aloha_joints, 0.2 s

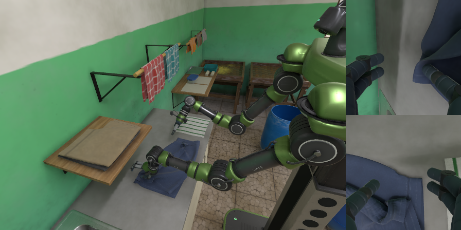R joints 8 23 90 43 -94 83, 683 -224 1041, 41 0 -91, 1 -100 0, 72, tips 0 -45 145, 12 43 146, -12 44 146. L joints -7 33 60 -2 -79 8, 795 150 972, 80 1 -60, -60 0 -80, 58, tips 0 38 145, 12 -37 146, -12 -37 146. Torso joints 737. Base. Camera 323 712 1838, 30 -77 -56, -94 -33 -5
[-0.126, 0.573, 1.047, -0.035, -1.386, 0.134, 0.46, 0.000, 0.038, 0.145, 0.012, -0.037, 0.146, -0.012, -0.037, 0.146, 0.144, 0.402, 1.565, 0.751, -1.636, 1.444, 0.57, 0.000, -0.045, 0.145, 0.012, 0.043, 0.146, -0.012, 0.044, 0.146, 0.737, 0.000, 0.000, 0.000]

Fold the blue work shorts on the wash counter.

[-0.127, 0.607, 0.993, -0.037, -1.360, 0.135, 0.49, 0.000, 0.040, 0.145, 0.012, -0.039, 0.146, -0.012, -0.039, 0.146, 0.144, 0.402, 1.564, 0.751, -1.636, 1.444, 0.57, 0.000, -0.045, 0.145, 0.012, 0.043, 0.146, -0.012, 0.044, 0.146, 0.737, 0.000, 0.000, 0.000]
